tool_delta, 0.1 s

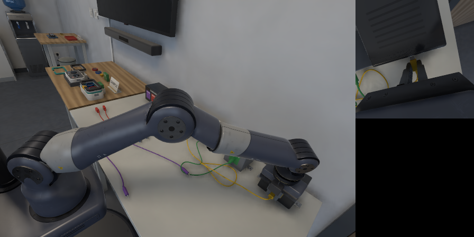R 377 503 345, 19 97 16, 64 0 -77, 15. Base. Camera 550, 5 55 83, 100 -10 0

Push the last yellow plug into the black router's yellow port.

R507500502500501500493 B500500500
